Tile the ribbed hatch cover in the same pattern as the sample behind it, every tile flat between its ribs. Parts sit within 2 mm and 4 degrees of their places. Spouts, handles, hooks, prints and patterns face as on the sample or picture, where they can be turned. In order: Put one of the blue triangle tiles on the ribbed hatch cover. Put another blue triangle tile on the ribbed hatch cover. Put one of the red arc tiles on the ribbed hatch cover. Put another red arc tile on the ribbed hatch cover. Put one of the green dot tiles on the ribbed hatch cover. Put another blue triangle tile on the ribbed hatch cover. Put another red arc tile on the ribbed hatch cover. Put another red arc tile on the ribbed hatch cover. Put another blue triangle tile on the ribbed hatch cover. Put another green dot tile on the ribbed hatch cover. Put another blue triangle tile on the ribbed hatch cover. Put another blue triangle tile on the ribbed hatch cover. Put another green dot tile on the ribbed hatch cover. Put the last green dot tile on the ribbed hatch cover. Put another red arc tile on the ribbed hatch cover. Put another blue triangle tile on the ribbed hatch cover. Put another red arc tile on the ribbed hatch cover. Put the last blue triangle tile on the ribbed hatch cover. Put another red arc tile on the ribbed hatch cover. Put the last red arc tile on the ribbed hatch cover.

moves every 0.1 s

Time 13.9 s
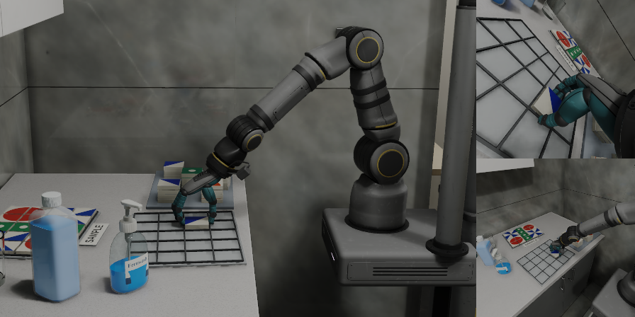C516 R480639619500600500401500490048t514507605i518569605m503568605e567549647

Rt500498500i500502500m500503500
R500500501t500498500i500503500m500503500
Rt500496500i500505500m500505500
Rt499497500
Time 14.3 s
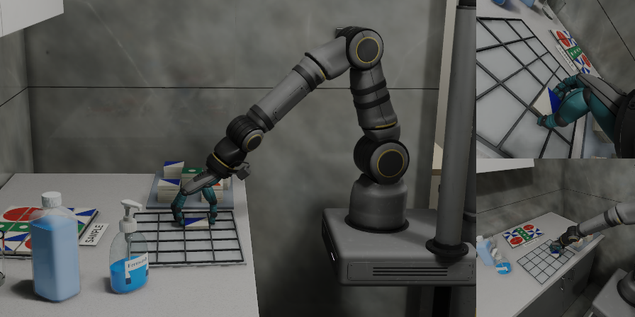C516 R480639619500600500401500490055t514505605i518572605m503572605e567549647

Rm500503500
hold
R499492502
R498478505
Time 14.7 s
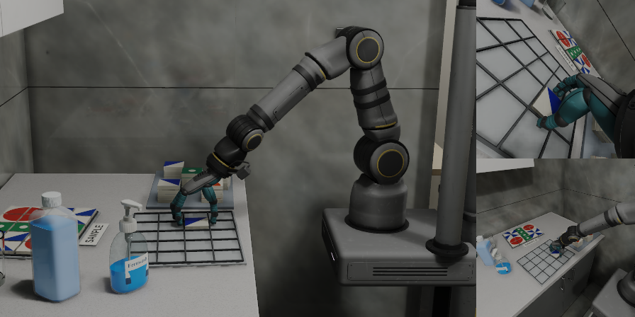C516 R480639619500600500401500490059t513503605i518575605m503575605e567549647

R496466515
R493461529
R490463545500501500500
R487468559
